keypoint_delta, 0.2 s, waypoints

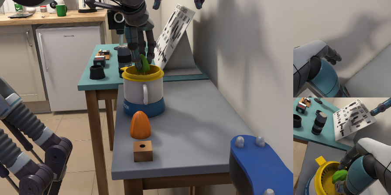R -24 232 826, 3 100 3, 36 -4 93, 29, tips 22 32 153, 30 82 155, 6 82 154. L 101 88 987, 0 100 0, -99 0 14, 119, tips 22 14 152, 30 -130 154, 6 -130 154. Camera 399, -1 40 92, 100 4 0

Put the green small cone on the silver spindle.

R501502501502500511494501484t501508499i499494499m500499499 L500500500
